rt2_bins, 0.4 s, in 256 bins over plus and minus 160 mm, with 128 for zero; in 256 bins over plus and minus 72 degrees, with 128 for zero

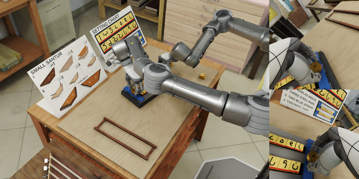R 627 -96 894, 0 0 -100, 88 -48 0, 30, tips 15 27 134, 26 72 136, 7 73 135, -11 46 60. L 677 131 896, 0 0 -100, 99 -17 0, 29, tips 15 -28 134, 26 -73 136, 7 -73 135, -11 -47 60. Base. Camera 115 921 1843, 41 -59 -70, -82 -57 0

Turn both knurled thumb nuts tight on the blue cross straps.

0 128 128 128 129 128 205 169 128 128 128 128 129 128 128 128 128 128 128 133 128 128 128 128 128 198 169 128 129 128 127 127 128 128 127 128 128 131 136 128 128 128
